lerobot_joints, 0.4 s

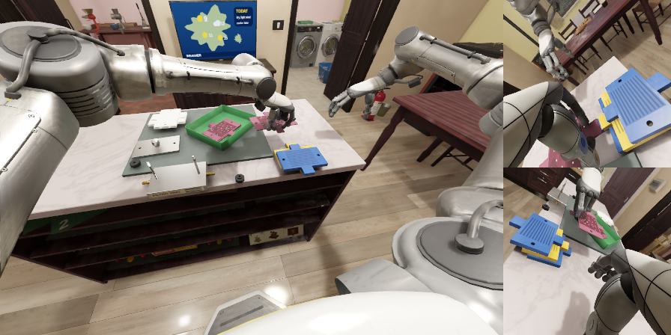R joints 62 89 -55 68 133 -81 -68, 592 -596 124, 2 4 -100, 47 88 5, 104, tips 8 -16 130, 25 118 131, 6 118 132, -11 119 128. L joints 109 14 -88 78 108 -37 -9, 602 -292 123, 14 -5 -99, 1 100 -5, 10, tips 17 -33 122, 18 -70 124, 7 -49 67, -11 -47 60. Torso joints 625. Base. Head -19 46. Camera 132 -30 465, 66 -22 -72, -32 -95 0
{"right_j1.pos": 62.5, "right_j2.pos": 89.5, "right_j3.pos": -54.9, "right_j4.pos": 68.5, "right_j5.pos": 132.9, "right_j6.pos": -80.7, "right_j7.pos": -67.6, "right_grip.pos": 100, "right_thumb_x.pos": 8.1, "right_thumb_y.pos": -15.5, "right_thumb_z.pos": 130.1, "right_index_x.pos": 24.8, "right_index_y.pos": 118.4, "right_index_z.pos": 131.4, "right_middle_x.pos": 6.0, "right_middle_y.pos": 118.3, "right_middle_z.pos": 132.1, "right_ring_x.pos": -11.3, "right_ring_y.pos": 119.0, "right_ring_z.pos": 128.4, "left_j1.pos": 108.9, "left_j2.pos": 13.6, "left_j3.pos": -88.1, "left_j4.pos": 78.2, "left_j5.pos": 107.9, "left_j6.pos": -36.6, "left_j7.pos": -9.0, "left_grip.pos": 9, "left_thumb_x.pos": 16.8, "left_thumb_y.pos": -33.2, "left_thumb_z.pos": 122.3, "left_index_x.pos": 18.3, "left_index_y.pos": -69.5, "left_index_z.pos": 124.4, "left_middle_x.pos": 7.1, "left_middle_y.pos": -48.7, "left_middle_z.pos": 67.4, "left_ring_x.pos": -10.8, "left_ring_y.pos": -46.5, "left_ring_z.pos": 60.2, "t1.pos": 625.1, "forward.pos": 0.0, "left.pos": 0.0, "turn_left.pos": 0.0, "pan.pos": -18.6, "tilt.pos": 45.7}

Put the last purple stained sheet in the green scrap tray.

{"right_j1.pos": 62.5, "right_j2.pos": 89.5, "right_j3.pos": -54.9, "right_j4.pos": 68.5, "right_j5.pos": 132.9, "right_j6.pos": -80.7, "right_j7.pos": -67.6, "right_grip.pos": 100, "right_thumb_x.pos": 8.4, "right_thumb_y.pos": -15.7, "right_thumb_z.pos": 130.1, "right_index_x.pos": 24.7, "right_index_y.pos": 118.3, "right_index_z.pos": 131.1, "right_middle_x.pos": 6.0, "right_middle_y.pos": 118.7, "right_middle_z.pos": 132.4, "right_ring_x.pos": -11.4, "right_ring_y.pos": 119.0, "right_ring_z.pos": 128.5, "left_j1.pos": 110.7, "left_j2.pos": 18.2, "left_j3.pos": -95.9, "left_j4.pos": 78.3, "left_j5.pos": 104.8, "left_j6.pos": -32.5, "left_j7.pos": 3.6, "left_grip.pos": 0, "left_thumb_x.pos": 18.8, "left_thumb_y.pos": -49.4, "left_thumb_z.pos": 116.2, "left_index_x.pos": 21.2, "left_index_y.pos": -51.6, "left_index_z.pos": 115.5, "left_middle_x.pos": 7.1, "left_middle_y.pos": -48.7, "left_middle_z.pos": 67.8, "left_ring_x.pos": -10.8, "left_ring_y.pos": -46.7, "left_ring_z.pos": 60.9, "t1.pos": 624.8, "forward.pos": 0.0, "left.pos": 0.0, "turn_left.pos": 0.0, "pan.pos": -18.6, "tilt.pos": 45.7}
